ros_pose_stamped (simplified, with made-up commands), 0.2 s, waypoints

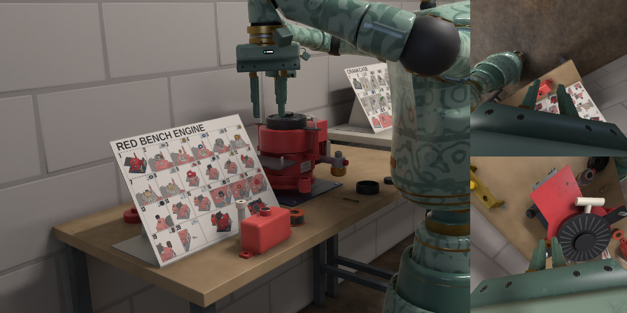R 436 -298 1031, 0 0 -100, -50 87 0, 12. L 468 400 1111, 1 -1 -100, 100 10 0, 34. Base. Camera 458 1359 1263, 8 -97 -24, -100 -7 -5
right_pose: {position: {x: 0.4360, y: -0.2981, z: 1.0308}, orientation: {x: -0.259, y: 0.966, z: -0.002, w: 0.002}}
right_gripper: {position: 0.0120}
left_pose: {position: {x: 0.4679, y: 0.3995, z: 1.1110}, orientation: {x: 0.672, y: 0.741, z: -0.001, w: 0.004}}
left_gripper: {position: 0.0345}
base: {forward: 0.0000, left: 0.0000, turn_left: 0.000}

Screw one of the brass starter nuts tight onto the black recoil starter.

right_pose: {position: {x: 0.4098, y: -0.2569, z: 1.0392}, orientation: {x: -0.403, y: 0.915, z: 0.002, w: 0.000}}
right_gripper: {position: 0.0000}
left_pose: {position: {x: 0.4679, y: 0.3994, z: 1.1111}, orientation: {x: 0.672, y: 0.740, z: -0.001, w: 0.005}}
base: {forward: 0.0001, left: -0.0001, turn_left: 0.000}
